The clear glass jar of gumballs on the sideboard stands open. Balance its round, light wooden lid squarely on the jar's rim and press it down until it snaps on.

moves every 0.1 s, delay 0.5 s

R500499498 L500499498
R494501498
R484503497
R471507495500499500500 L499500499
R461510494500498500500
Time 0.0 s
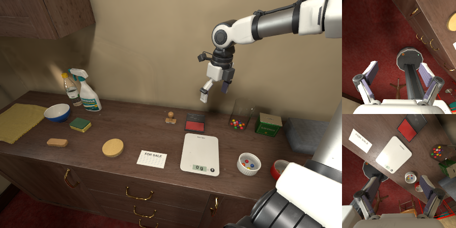C542 R539586370500600500583500556096e588508313 L374586295500600500583500556096e414496236

R452514493501497500500
R448517493501497501500
R445520492500496501500
R445521493500496502500
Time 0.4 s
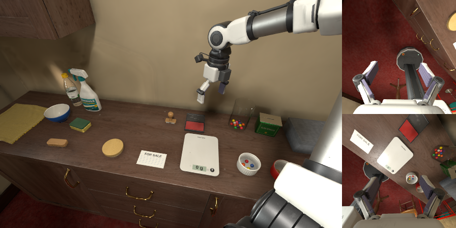C542 R533587370500600499583500556096e580504314 L374586295500600500583500556096e413496236

R445522493500496502500
R445523493500496502500
R446525493500496502500
R447526493500496502500
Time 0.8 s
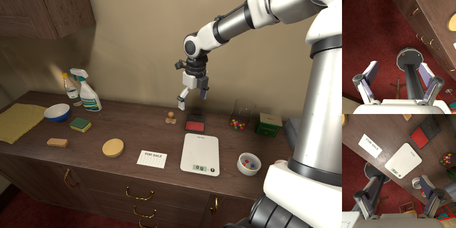C542 R516593368501600500581499559096e562499315 L374586295500600500583500556096e414496236

R448527493500496502500
R448528493500496502500
R449530494500496502500
R450532494500496502500
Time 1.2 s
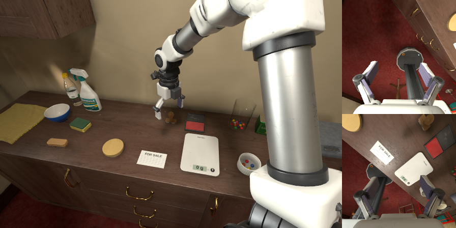C542 R492604366502600500577499564096e527500315 L374586295500600500583500556096e414496236

R451534494500496502500
R453535494500496502500
R454537494500496502500
R456540495501496502500
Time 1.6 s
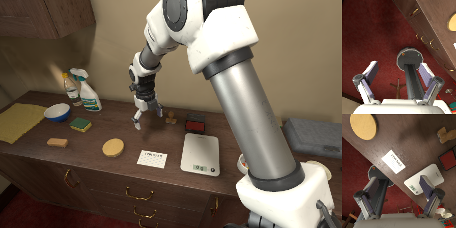C542 R471615364502600500573499568096e504509314 L375586295500600500583500556096e415496236

R462540495
R468537496500498501500
R477531497500498501500
R485525498
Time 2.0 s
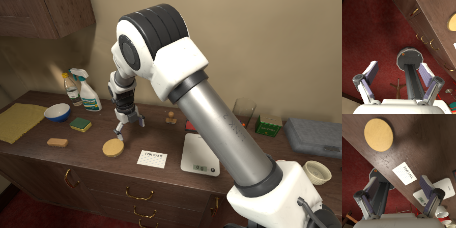C542 R452629362501600500570499572096e488523314 L375586295500600500583500556096e415496236

R492517498
R496510499
R498504499
hold
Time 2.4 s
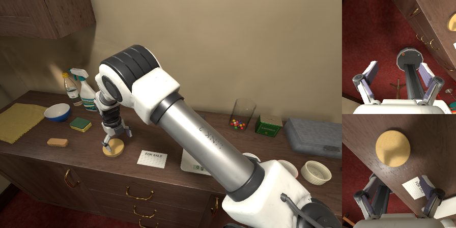C542 R439644361501600500567499574096e479538316 L375586295500600500583500556096e415496236

R501500499
hold
hold
hold
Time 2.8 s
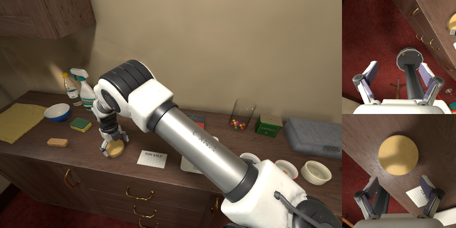C542 R436649361501600500567500574096e477543316 L375586295500600500583500556096e415496236

hold
R502498499
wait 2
R502499499
hold
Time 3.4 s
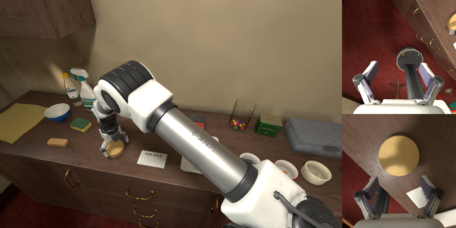C542 R436650360500600500567500574096e477543316 L375586295500600500583500556096e415496236

hold
R501509501500500501500
R501518503
R500523504
R497520505
R496516504
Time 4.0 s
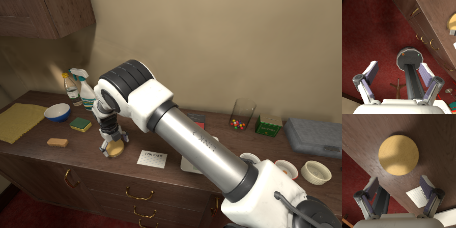C542 R436649360500600500567500574096e477543316 L375586295500600500583500556096e415496236

R496511503
R497505503
R497500503
R498499502
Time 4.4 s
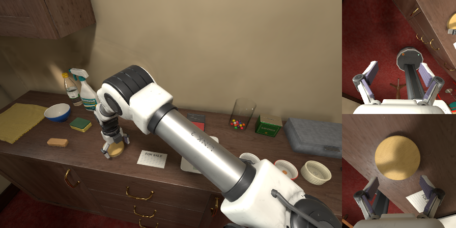C542 R436656362500600500567500574096e477550319 L375586295500600500583500556096e415496236

R498499502
hold
R500499500
hold
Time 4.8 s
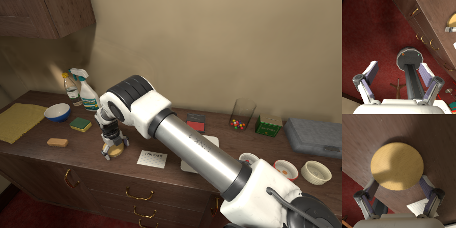C542 R434660363500600500567500574096e476554321 L375586295500600500583500556096e415496236

R501499500500500500460
R501499500500500500460
R501499500500500500490
R501499499500500500490
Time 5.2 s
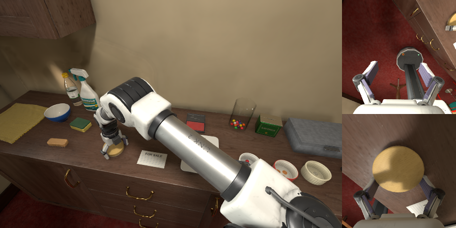C542 R433660364500600500567500574096e476555321 L375586295500600500583500556096e415496236

R501499499500500500490
hold
hold
hold
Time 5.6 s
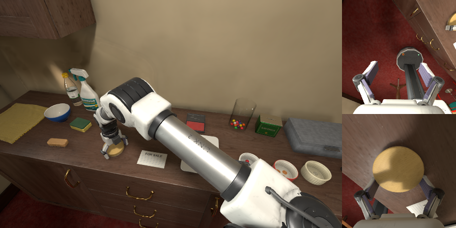C542 R433660365500600500567500574095e476555321 L375586295500600500583500556096e415496236

hold
R502492499
R504483500
R509472502
R517465503
R528459506500503500500
R538458508500506500500
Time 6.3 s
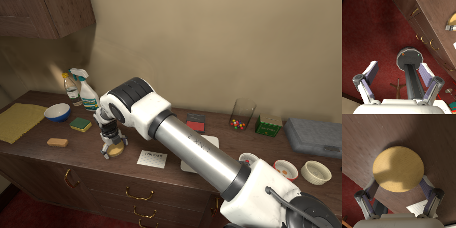C542 R433660364500600500567500574095e476555321 L375586295500600500583500556096e415496236

R546462510499508500500
R550467511499509499500
R553472512499510499500
R554474513500511499500
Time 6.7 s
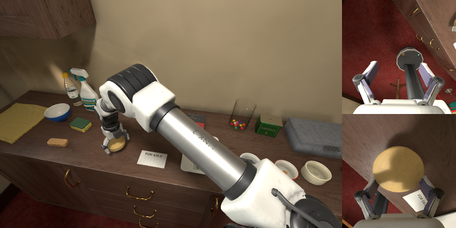C542 R439647366499600501568500574095e480542320 L375586295500600500583500556096e415496236

R555477513500512499500
R556479513500513499500
R557482513500514498500
R557484513500514498500
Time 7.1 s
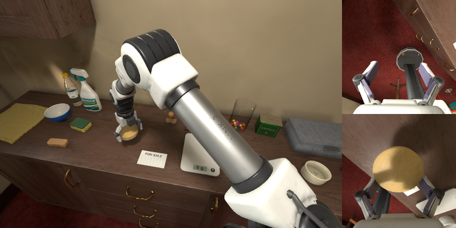C542 R455635370499600500575501566095e489530321 L375586295500600500583500556096e414496236

R557485513500514498500
R558486514500514499500
R558488514500515499500
R558489513501515498500
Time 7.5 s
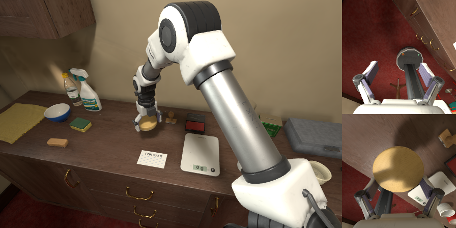C542 R479625376498600500586502551095e512517327 L375586295500600500583500556096e414496236

R558490513501515498500
R558490513500515498500
R559491514500515498500
R559492514500515498500
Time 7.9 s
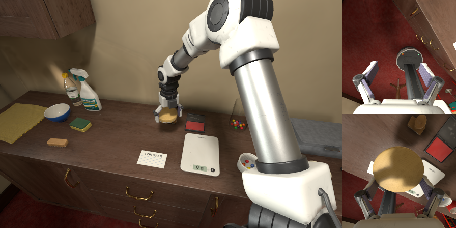C542 R498621380498600499593502536095e529513331 L375586295500600500583500556096e414496236

R558493514500514498500
R558494513500514498500
R559495513501514498500
R559496513501514498500
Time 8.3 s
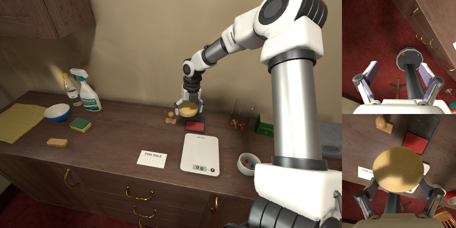C542 R524617386498600500599502513095e561516333 L374586295500600500583500556096e414496236

R559496513500513498500
R558497513500512498500
R555498512500510498500
R551498511500509498500
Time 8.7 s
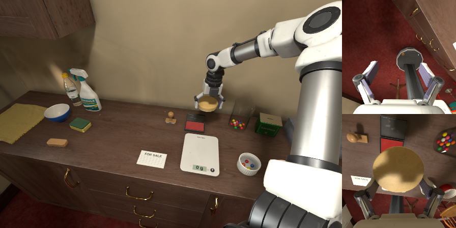C542 R547614392498600500600502494095e584524331 L374586295500600500583500556096e414496236

R546498510500508498500
R539499508500506498500
R533500506500504498500
R527499505500503499500
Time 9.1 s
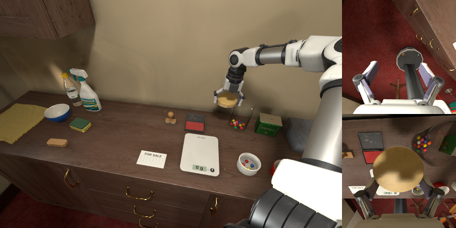C542 R569614397498600500598502479095e600536328 L374586295500600500583500556096e413496236

R521499503
R515499502
R509499500
R506499499
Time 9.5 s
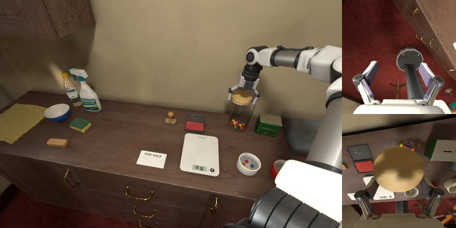C542 R585614401499600500596501471095e605542327 L374586295500600500583500556096e413496236

hold
hold
hold
hold
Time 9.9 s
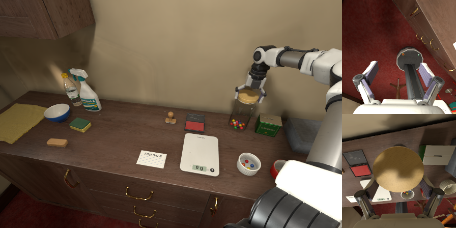C542 R591614403499600500595501469095e606544327 L374586295500600500583500556096e413496236

hold
R499498497
R498498496
hold
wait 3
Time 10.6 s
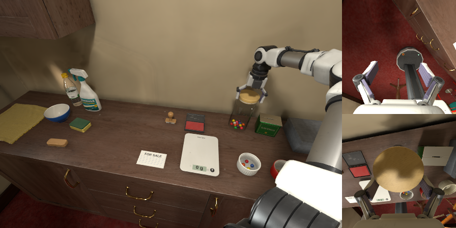C542 R592614403500600500595500469095e607544327 L374586295500600500583500556096e413496236

hold
hold
hold
hold
hold
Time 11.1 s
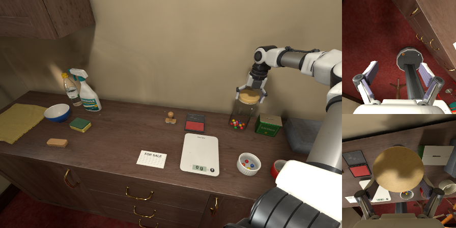C542 R591614403500600500595500469095e607544326 L374586295500600500583500556096e413496236

R499500496
R498501495
R497503494
R497503495
R498504496
R499504496
R500504497
R500504497
R500504497
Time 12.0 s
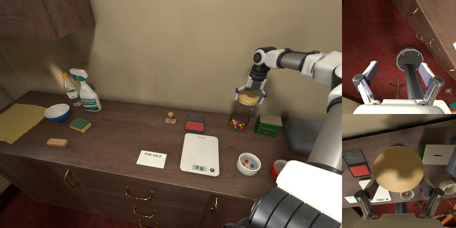C542 R591615402500600500595500469095e608545326 L374586295500600500583500556096e413496236

R500505498
R500504498
R500504498
R500504497
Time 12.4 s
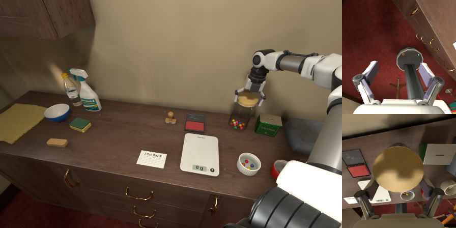C542 R590618401500600500595500469095e608547326 L374586295500600500583500556096e413496236

R500504497
R500504498
R500504498
R500498497
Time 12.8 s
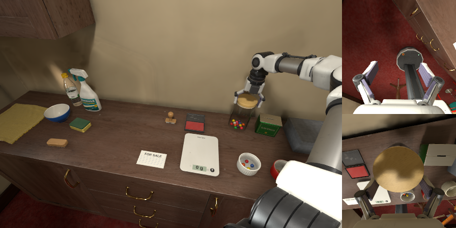C542 R590620401500600500595500469095e608547326 L374586295500600500583500556096e413496236

hold
hold
hold
hold
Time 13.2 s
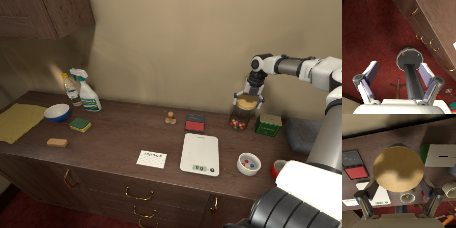C542 R591622402500600500595500469095e609548327 L374586295500600500583500556096e413496236

hold
R499500497
R499502497
R500504497
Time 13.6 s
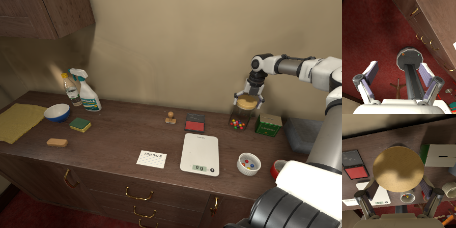C542 R591621401500600500595500469095e609548326 L374586295500600500583500556096e413496236

R500505497500500500500
hold
hold
R500502498
R500500498
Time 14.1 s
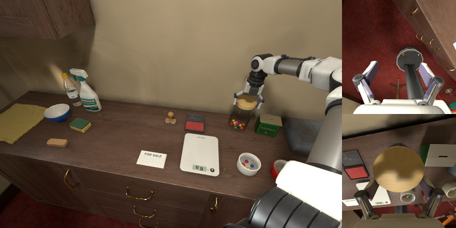C542 R590621401500600500595500469095e609548327 L374586295500600500583500556096e413496236

hold
hold
hold
R500499497500500500510
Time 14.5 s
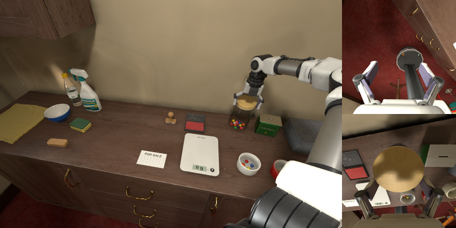C542 R591622402500600501595500469095e609548327 L374586295500600500583500556096e413497236

hold
R499499496
R499498494
R498497490
R496495487
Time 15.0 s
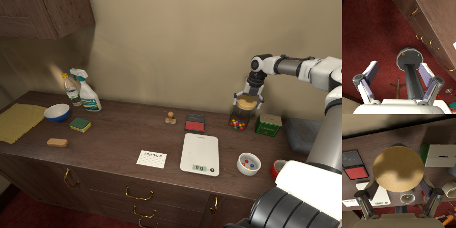C542 R590622402500600500595500469094e608548327 L374586295500600500583500556096e413496236

R496489487
R495482490
R493473494
R491468496
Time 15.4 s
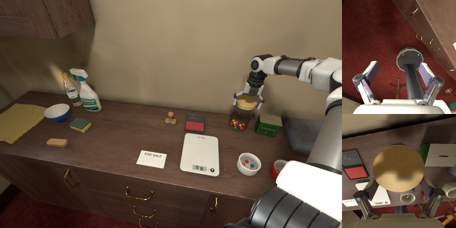C542 R590622401500600500595500469096e609549326 L374586295500600500583500556096e413496236

R491469497
R492475498
R496486498
hold
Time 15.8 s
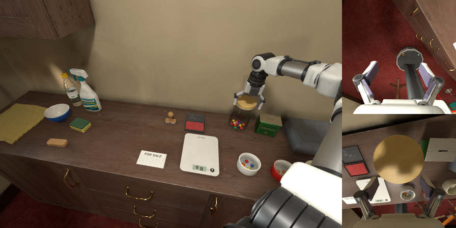C542 R588617397500600500595500469096e613550323 L374586295500600500583500556096e413496236

hold
hold
hold
hold
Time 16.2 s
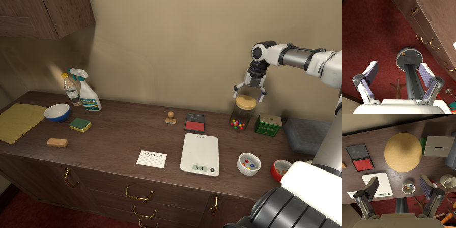C542 R585607397500600500595500469096e611544322 L374586295500600500583500556096e413496236

hold
hold
hold
hold
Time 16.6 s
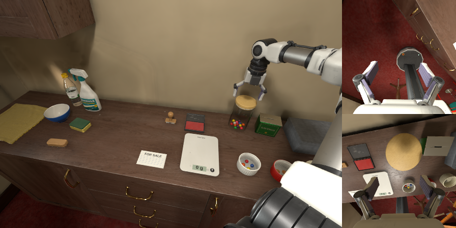C542 R585606397500600500595500469096e610543322 L374586295500600500583500556096e413496236

hold
hold
hold
R500498498
